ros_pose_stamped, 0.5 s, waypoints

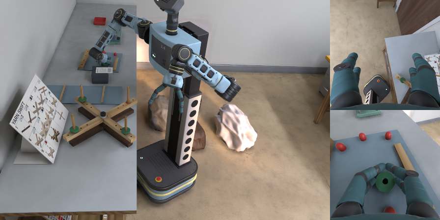R 168 -627 37, -57 -51 -64, -66 75 0, 0, tips 19 -5 131, 19 8 130, -19 30 131, -19 -29 131. L 402 469 436, 42 24 -88, 73 -67 16, 112, tips 19 66 131, 19 -66 131, -19 -66 131, -19 66 131. Base. Camera 1020 1271 1196, -48 -63 -61, -83 56 7
right_pose: {position: {x: 0.1680, y: -0.6273, z: 0.0370}, orientation: {x: 0.321, y: -0.848, z: 0.150, w: 0.394}}
right_gripper: {position: 0.0000}
right_thumb: {thumb_x: 0.0188, thumb_y: -0.0054, thumb_z: 0.1306}
right_index: {index_x: 0.0186, index_y: 0.0075, index_z: 0.1304}
right_middle: {middle_x: -0.0186, middle_y: 0.0297, middle_z: 0.1308}
right_ring: {ring_x: -0.0186, ring_y: -0.0295, ring_z: 0.1309}
left_pose: {position: {x: 0.4021, y: 0.4694, z: 0.4359}, orientation: {x: -0.878, y: -0.408, z: -0.247, w: 0.023}}
left_gripper: {position: 0.1117}
left_thumb: {thumb_x: 0.0186, thumb_y: 0.0661, thumb_z: 0.1310}
left_index: {index_x: 0.0186, index_y: -0.0661, index_z: 0.1311}
left_middle: {middle_x: -0.0186, middle_y: -0.0661, middle_z: 0.1311}
left_ring: {ring_x: -0.0186, ring_y: 0.0661, ring_z: 0.1310}
base: {forward: 0.0000, left: 0.0000, turn_left: 0.000}

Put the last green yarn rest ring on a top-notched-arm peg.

right_pose: {position: {x: 0.1674, y: -0.6269, z: 0.0539}, orientation: {x: 0.321, y: -0.848, z: 0.150, w: 0.394}}
right_gripper: {position: 0.0004}
right_thumb: {thumb_x: 0.0188, thumb_y: -0.0027, thumb_z: 0.1295}
right_index: {index_x: 0.0186, index_y: 0.0045, index_z: 0.1284}
right_middle: {middle_x: -0.0186, middle_y: 0.0242, middle_z: 0.1302}
right_ring: {ring_x: -0.0186, ring_y: -0.0237, ring_z: 0.1303}
left_pose: {position: {x: 0.4015, y: 0.4694, z: 0.4362}, orientation: {x: -0.878, y: -0.408, z: -0.247, w: 0.022}}
base: {forward: 0.0001, left: -0.0001, turn_left: 0.000}
